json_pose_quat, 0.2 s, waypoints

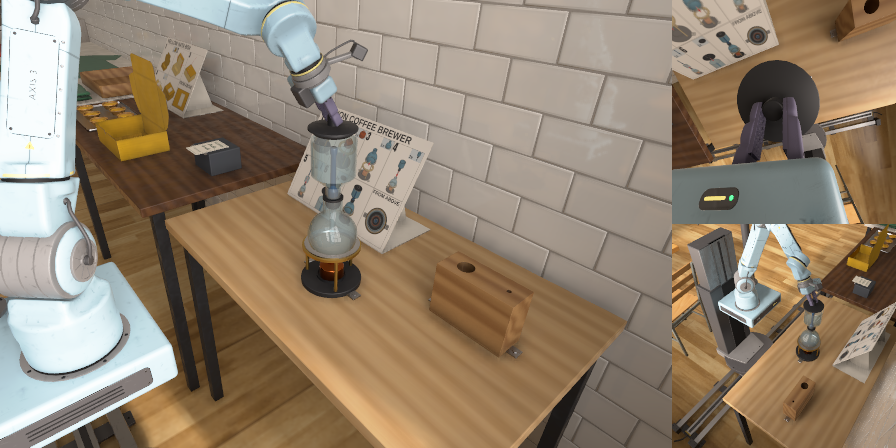R 562 -77 387, 50 -7 -86, -13 -99 0, 20. Camera 36 -697 641, 56 65 -51, 76 -64 2
{"arm": {"position": [0.562, -0.077, 0.387], "rotation": [0.019, 0.964, -0.064, 0.259], "gripper": 0.020}}

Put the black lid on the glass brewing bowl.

{"arm": {"position": [0.566, -0.077, 0.376], "rotation": [0.019, 0.963, -0.063, 0.261], "gripper": 0.001}}
